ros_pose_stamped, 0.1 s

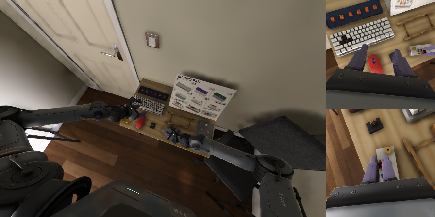R 345 33 66, 15 60 -79, 97 -24 0, 14. L 405 250 201, 51 -29 -81, -50 -87 0, 60. Base. Camera 213 19 902, 34 12 -93, 34 -94 0
right_pose: {position: {x: 0.3449, y: 0.0334, z: 0.0656}, orientation: {x: -0.744, y: -0.582, z: -0.258, w: 0.201}}
right_gripper: {position: 0.0144}
left_pose: {position: {x: 0.4052, y: 0.2502, z: 0.2007}, orientation: {x: 0.919, y: -0.245, z: 0.299, w: 0.079}}
left_gripper: {position: 0.0603}
base: {forward: 0.0000, left: 0.0000, turn_left: 0.000}

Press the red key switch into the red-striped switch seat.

right_pose: {position: {x: 0.3450, y: 0.0332, z: 0.0656}, orientation: {x: -0.745, y: -0.582, z: -0.259, w: 0.201}}
right_gripper: {position: 0.0000}
left_pose: {position: {x: 0.4051, y: 0.2503, z: 0.2007}, orientation: {x: 0.919, y: -0.245, z: 0.299, w: 0.079}}
